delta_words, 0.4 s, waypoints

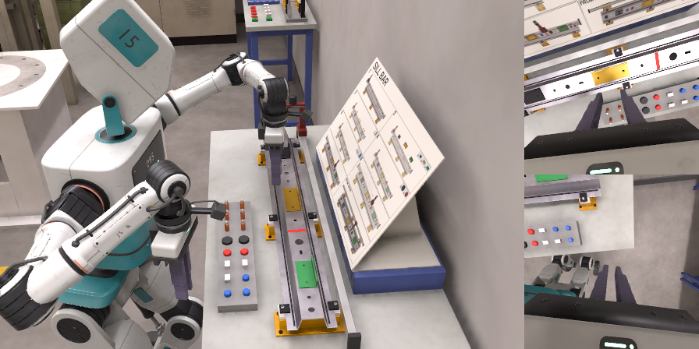R -178 768 764, 0 100 0, -18 0 -98, 16. L 18 816 1240, 1 100 0, -7 0 -100, 42. Base. Camera 982, -2 55 84, 100 3 0

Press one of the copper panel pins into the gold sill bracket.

R right 0 tipaway 0 L left 100 down 73 near 11 ccw 7 tipleft 1 close 17 B500500500
